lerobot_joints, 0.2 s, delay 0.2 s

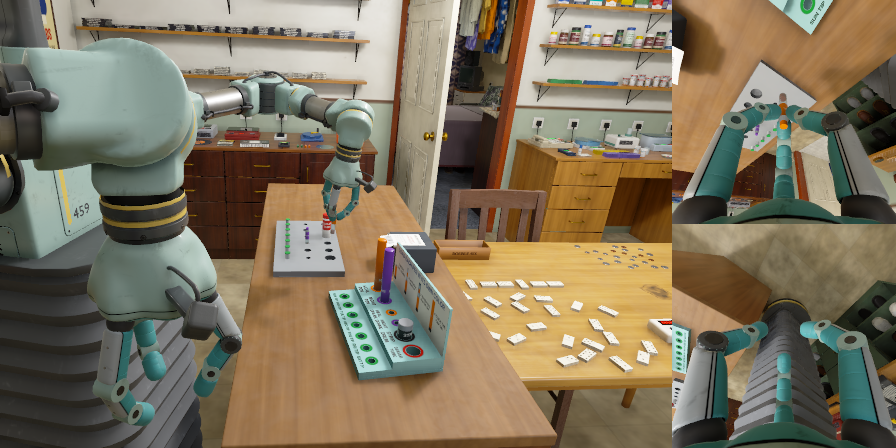R joints 134 61 -123 120 -102 104 1, 391 -321 303, 1 0 -100, -95 -32 -1, 43, tips 0 -29 147, 26 15 147, -25 15 146. L joints 105 68 -109 102 -121 114 -102, 415 433 189, -17 7 -98, -13 -99 -4, 7, tips 0 11 146, 11 -6 146, -9 -5 146. Torso joints 477. Base. Camera 579 -617 592, -14 92 -37, 98 17 4
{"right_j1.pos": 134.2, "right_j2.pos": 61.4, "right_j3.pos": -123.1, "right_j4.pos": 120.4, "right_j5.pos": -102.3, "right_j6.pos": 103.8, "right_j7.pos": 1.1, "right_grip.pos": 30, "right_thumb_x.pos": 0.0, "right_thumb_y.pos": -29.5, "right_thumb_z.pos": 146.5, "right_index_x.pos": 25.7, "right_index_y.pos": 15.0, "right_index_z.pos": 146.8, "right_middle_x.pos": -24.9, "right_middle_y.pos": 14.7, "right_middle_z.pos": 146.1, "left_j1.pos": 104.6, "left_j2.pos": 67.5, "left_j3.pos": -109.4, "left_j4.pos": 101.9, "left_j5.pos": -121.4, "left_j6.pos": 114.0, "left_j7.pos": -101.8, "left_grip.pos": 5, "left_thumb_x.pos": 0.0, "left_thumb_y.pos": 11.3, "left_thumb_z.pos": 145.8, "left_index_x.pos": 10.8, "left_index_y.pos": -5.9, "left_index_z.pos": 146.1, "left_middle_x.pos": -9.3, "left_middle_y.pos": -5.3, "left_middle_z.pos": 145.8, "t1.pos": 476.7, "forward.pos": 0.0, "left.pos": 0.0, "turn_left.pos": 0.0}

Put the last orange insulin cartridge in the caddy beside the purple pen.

{"right_j1.pos": 134.3, "right_j2.pos": 61.5, "right_j3.pos": -123.1, "right_j4.pos": 120.5, "right_j5.pos": -102.3, "right_j6.pos": 103.8, "right_j7.pos": 1.1, "right_grip.pos": 30, "right_thumb_x.pos": 0.0, "right_thumb_y.pos": -29.2, "right_thumb_z.pos": 146.5, "right_index_x.pos": 25.9, "right_index_y.pos": 15.2, "right_index_z.pos": 146.9, "right_middle_x.pos": -25.0, "right_middle_y.pos": 14.9, "right_middle_z.pos": 146.1, "left_j1.pos": 106.9, "left_j2.pos": 56.3, "left_j3.pos": -109.4, "left_j4.pos": 97.4, "left_j5.pos": -119.6, "left_j6.pos": 114.6, "left_j7.pos": -115.2, "left_grip.pos": 0, "left_thumb_x.pos": 0.0, "left_thumb_y.pos": 4.7, "left_thumb_z.pos": 142.8, "left_index_x.pos": 1.4, "left_index_y.pos": -1.0, "left_index_z.pos": 140.7, "left_middle_x.pos": -0.2, "left_middle_y.pos": -0.4, "left_middle_z.pos": 140.4, "t1.pos": 476.7, "forward.pos": 0.0, "left.pos": -0.1, "turn_left.pos": 0.0}
